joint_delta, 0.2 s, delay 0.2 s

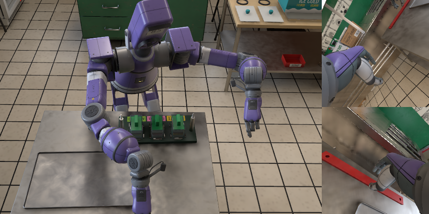R joints 115 17 -73 49 48 -69 46, 757 -145 871, 0 0 -100, 98 -22 0, 39, tips 15 20 124, 24 73 126, 7 73 125, -10 40 66. L joints 101 70 -43 105 76 -80 -4, 551 349 993, 12 22 -97, -88 48 -1, 35, tips 15 -12 125, 15 -81 125, 6 -43 74, -10 -40 66. Torso joints 317. Base. Camera 1341 -277 2019, -68 21 -70, 26 96 3

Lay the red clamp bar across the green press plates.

R474502498502485522510497t500502500i500497500m500497500r500500500 L500500500500500500500501t500500500m500500500r500500500
